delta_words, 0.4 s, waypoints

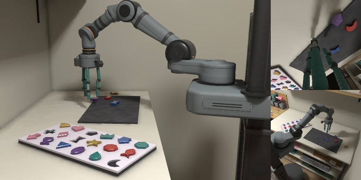R -219 307 1362, 1 100 0, 10 0 100, 55. Base. Camera 1197, 0 20 98, 100 0 0

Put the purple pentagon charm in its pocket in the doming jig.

R right 1 down 1 away 3 tipaway 0 close 1 B527408500
